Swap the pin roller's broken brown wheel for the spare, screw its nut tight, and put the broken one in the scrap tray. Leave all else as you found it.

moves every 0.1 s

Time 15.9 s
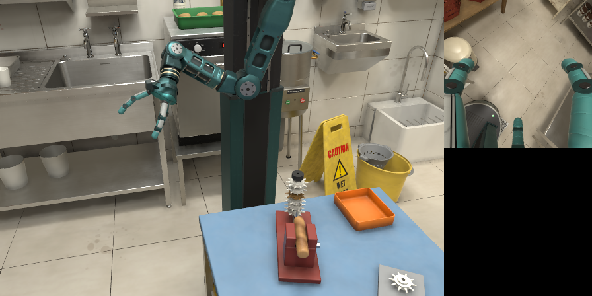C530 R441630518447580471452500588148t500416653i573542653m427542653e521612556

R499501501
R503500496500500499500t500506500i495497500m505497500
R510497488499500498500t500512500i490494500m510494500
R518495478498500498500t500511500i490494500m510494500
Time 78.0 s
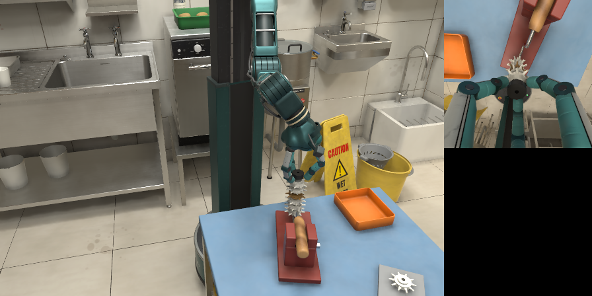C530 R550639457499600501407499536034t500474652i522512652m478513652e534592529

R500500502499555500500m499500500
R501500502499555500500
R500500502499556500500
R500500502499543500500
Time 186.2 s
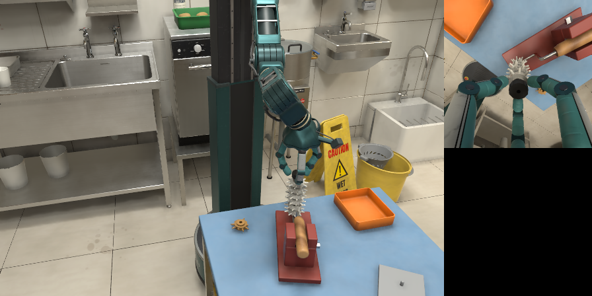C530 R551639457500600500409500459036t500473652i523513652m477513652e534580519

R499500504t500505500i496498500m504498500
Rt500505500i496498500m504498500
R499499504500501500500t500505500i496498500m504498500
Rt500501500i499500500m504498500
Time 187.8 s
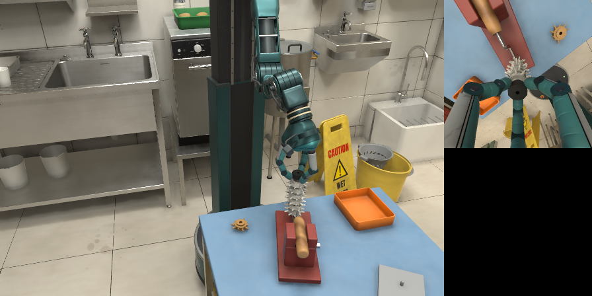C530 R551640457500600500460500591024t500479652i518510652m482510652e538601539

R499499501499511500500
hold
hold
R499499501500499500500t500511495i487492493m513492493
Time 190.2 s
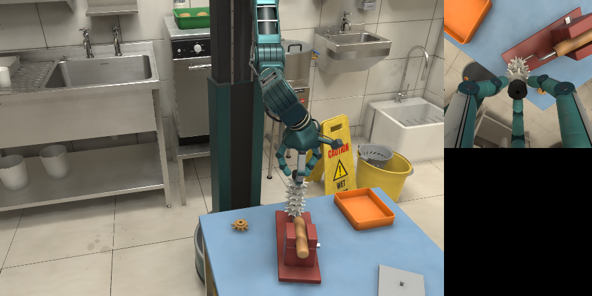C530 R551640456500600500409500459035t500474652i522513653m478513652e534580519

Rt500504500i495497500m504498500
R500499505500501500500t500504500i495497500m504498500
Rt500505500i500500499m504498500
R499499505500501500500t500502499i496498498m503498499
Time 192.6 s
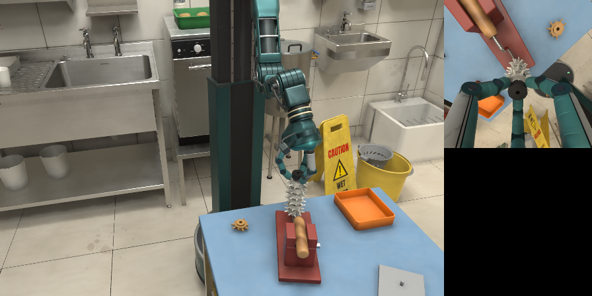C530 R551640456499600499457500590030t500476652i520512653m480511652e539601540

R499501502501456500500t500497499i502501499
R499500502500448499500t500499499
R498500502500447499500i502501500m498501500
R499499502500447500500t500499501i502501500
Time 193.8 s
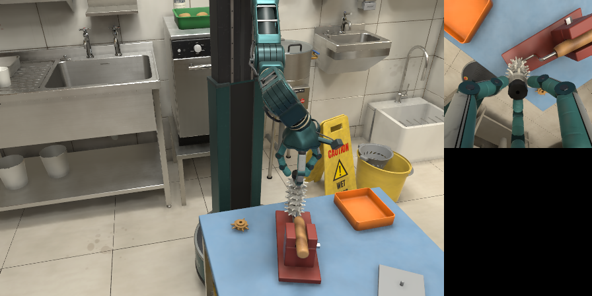C530 R551640457500600500409500458036t500474652i523513652m477513652e534580519

Rt500505500i496498500m504498500
Rt500505500
R500499505500501500500t500505500i496498500m504498500
Rt500499500i496498500m504498500
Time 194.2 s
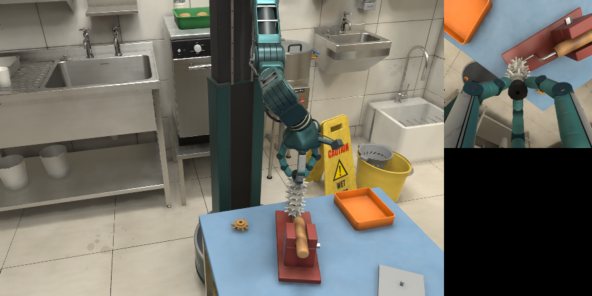C530 R551640456500600500409500459028t500478653i520512652m481511653e534580519

R499499505500501500500t500499500i501500500m504497500
R499499505t500506497i494497497m506497497
R500499505500503500500t500513495i487493493m512493493
R500499504499506500500t500513495i486492493m513493493
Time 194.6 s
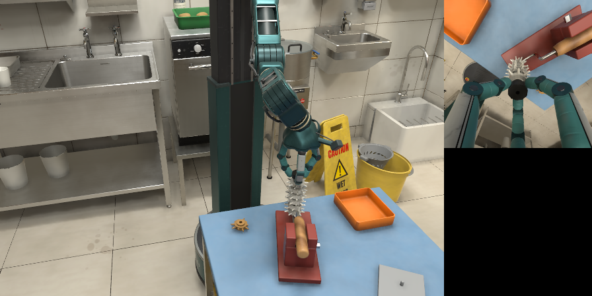C530 R551640456500600500408500461026t500478652i519511652m483510652e534580519

R500499503499521500500
R499499503499541500500
R499499502499551499500
R499500502499554499500t500513495i486492493m514492492
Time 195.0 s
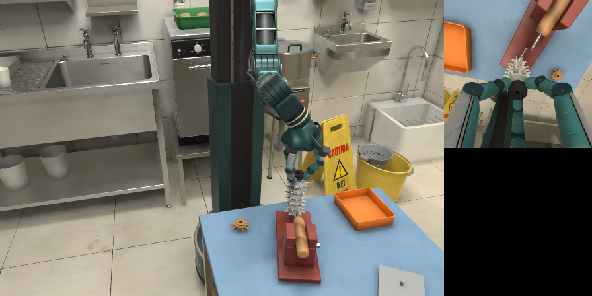C530 R551640456500600500402500522025t500479652i518511652m483510652e534591527

R499500502499554500500t500514494i484491492m516491491
R499500502499554500500t500516493i482490491m518490490
R499499501500553500500i482490491
R499499501500552500500i482490491
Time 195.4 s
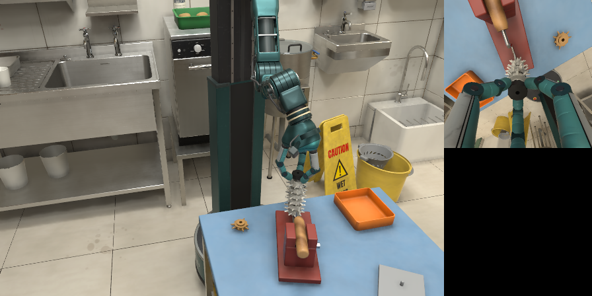C530 R551640457500600501440499580025t500479652i518511652m483510652e537599537

R499499501499535500500i482490491
R499499501498514500500
Rt500514493i484491491m516491491
R499499501500500500500i483491491m517491491
Rt500513494i484492492m515491492
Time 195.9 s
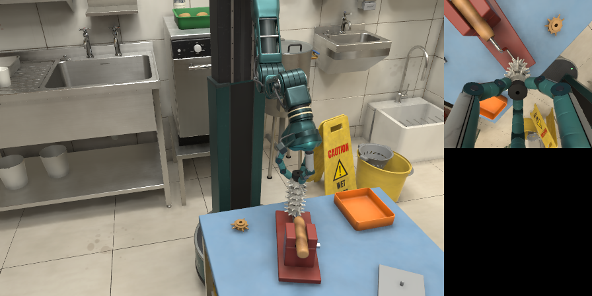C530 R551640457500600499469501595025t500479652i518511652m483510652e539601540

R499499501500499500500t500506498i493497497m507496497
R499499501500498500500t500499500i501500500m499500500
R499499501500496500500t500499500
R499500501500492500500t500498500i501501500m499501500
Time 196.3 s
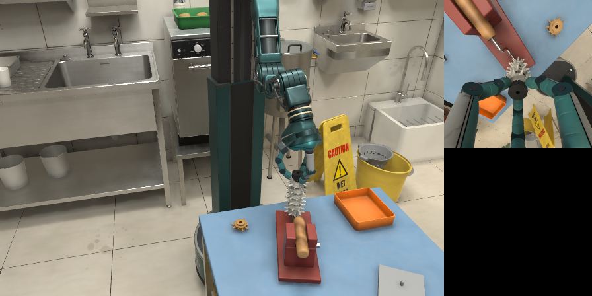C530 R551640456499600499465501594029t500477653i520512652m480511653e539601540

R499501502501477500500t500498500i501501500m499501500
R499501502501459500500t500497500i503502500m498501500
R498500502501449500500i502501500
R498500502500447499500
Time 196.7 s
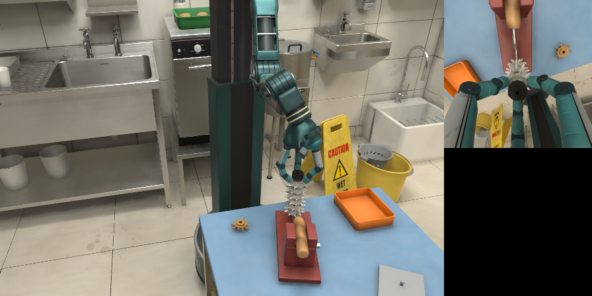C530 R551640456499600500417499556034t500474653i522513652m479512653e536598535

R499500502500447499500
R499499503501448500500t500499500m499501500
R500499504501448500500
R500499504501449499500i501500500
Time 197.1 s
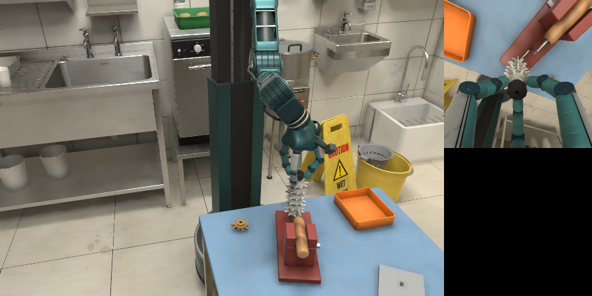C530 R550640456499600500402499480035t500473653i522513652m478513653e534587524

R501498505501465499500
R500498505500486499500
R499499505500497500500
R499498505
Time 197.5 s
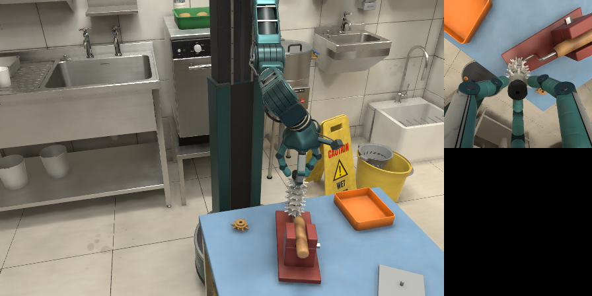C530 R551640456500600500409500459036t500473653i523513652m477513653e534580519

Rt500501500i499499500m501499500
Rt500505500i496498500m505497500
Rt500505500
Rt500505500i496498500m505497500
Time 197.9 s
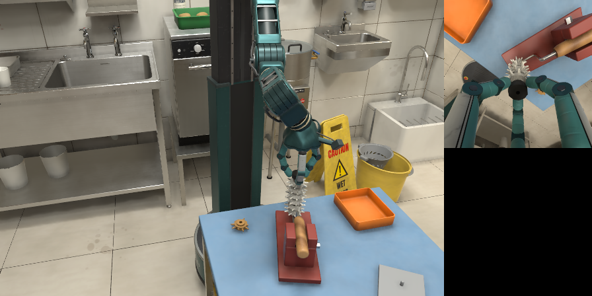C530 R551640456500600500409500459029t500477653i520512653m481511653e534580519

R499499505499501499500t500501500i496497500m502499500
R499499505499502499500t500504498i495497498m505497497
R499499505500502500500t500510495i489493494m513493493
R500499504500502500500t500514494i484491491m517490491
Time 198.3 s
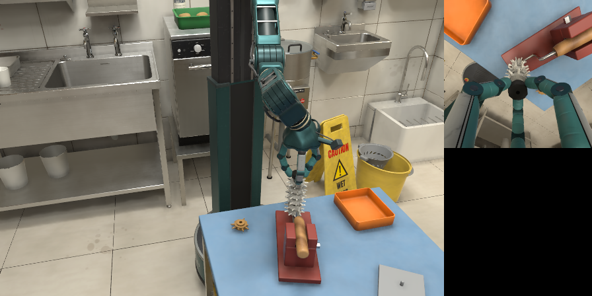C530 R551640456500600500408500461026t500478652i519511653m482510652e534581519

R500499504500504500500t500511495i487492493m514492493
R499499504500519500500
R499499503499540500500t500510496
R499499502499551500500t500511496
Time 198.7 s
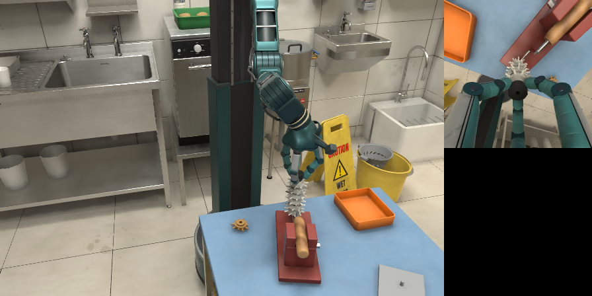C530 R551640456499600500400499500025t500479652i518511652m482510652e534587524

R499499502499553499500t500512495i485491493m516490492
R499500502499554499500t500514494i483490491m518489490
R499500502500554500500t500515493i482490490m519489489
R499500502500553500500
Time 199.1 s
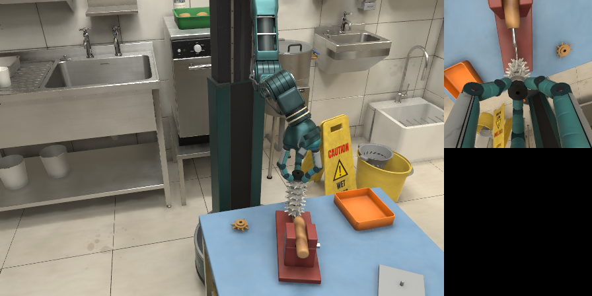C530 R551640456500600501431499573025t500479652i518510652m482510652e536598535

R499500502499553500500
R499499502499538500500
R500499501499516500500
hold
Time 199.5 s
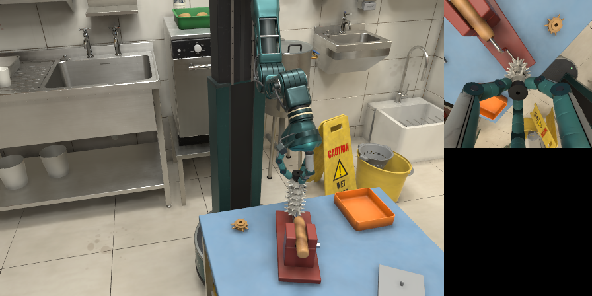C530 R551640456500600500469500595024t500480652i518510652m482510652e539601540

hold
R499499502500498500500t500509496i488493494m513492494
R499499502500497500500t500502499i497498499m503498499
R499499502500496500500t500499500i501500500m499500500
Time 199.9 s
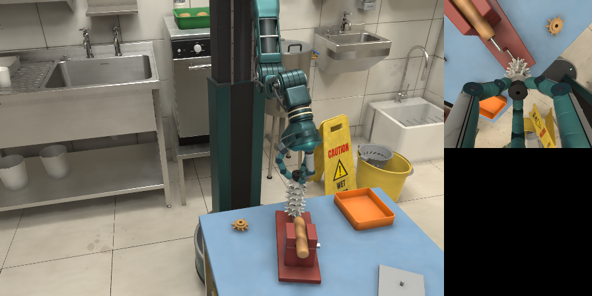C530 R551640456500600500467500595026t500479652i519511652m482510653e539601540

R499499502500491500500t500499500i501501500m499501500
R499500502500473500500t500499500i501501500m499501500
R499501502500456500500t500498500i502501500m498501500
R498501502500449500500t500497499i502501499m498501499
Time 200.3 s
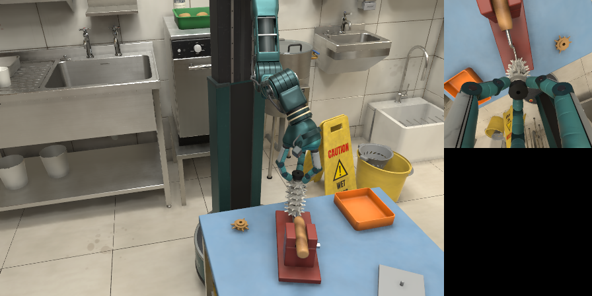C530 R551640456499600499434500575030t500477652i521512653m479512653e537599537

R498500502501447500500m498501499
R499500502501447500500t500499500i501501500m498501500
R499499502501447499500t500499501
R500499504501449499500i501501501
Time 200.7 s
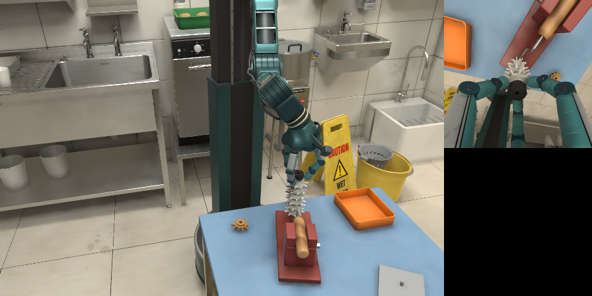C530 R551640456499600500400499496035t500474652i522513652m477513652e534590527

R500498504500452499500
R500498505500468499500
hold
R500499505500498500500
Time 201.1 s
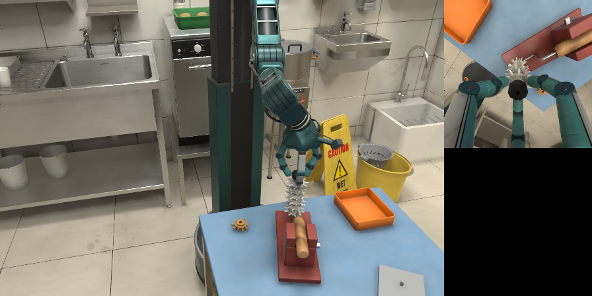C530 R551640456500600500409500459036t500473653i523513653m477513652e534580519

hold
hold
Rt500502500i498499500m502499500
R499499505500501500500t500505500i495497500m504497500
R499499505t500505500
